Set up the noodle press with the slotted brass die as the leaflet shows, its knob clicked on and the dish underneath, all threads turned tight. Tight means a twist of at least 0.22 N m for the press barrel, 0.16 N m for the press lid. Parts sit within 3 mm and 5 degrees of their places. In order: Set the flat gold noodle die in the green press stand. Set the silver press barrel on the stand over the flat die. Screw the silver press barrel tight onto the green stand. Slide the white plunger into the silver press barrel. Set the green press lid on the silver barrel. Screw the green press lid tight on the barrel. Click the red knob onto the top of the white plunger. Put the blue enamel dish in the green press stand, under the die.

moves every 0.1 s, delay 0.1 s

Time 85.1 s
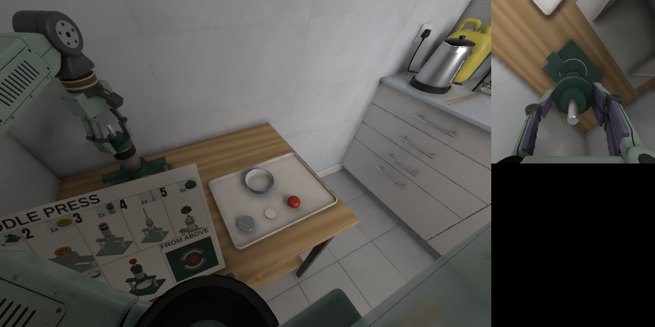C547 R414587349500600500448500414064e412551263 E474547

R500501500500560500500
R500501500500557500500
R500500500500535500500
R500500500500514500500
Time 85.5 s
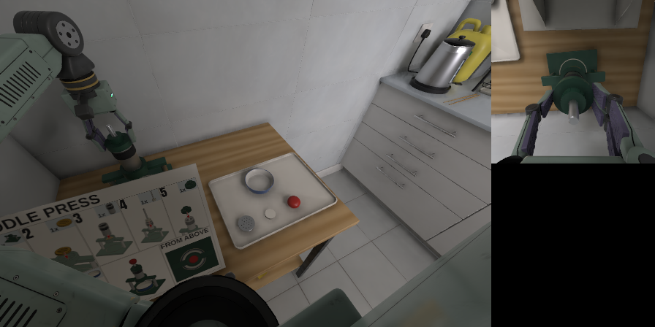C547 R414587349500600500402500480064e411554264 E474547

hold
hold
R500500500500497500510
R500500500500490500500
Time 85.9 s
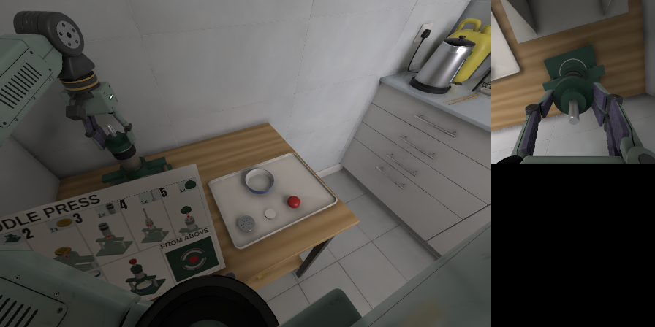C547 R414587349500600500401500485064e411554264 E474547

R500500500500473500500
R500500500500455500500
R500500500500447500500
R500500499500444500500
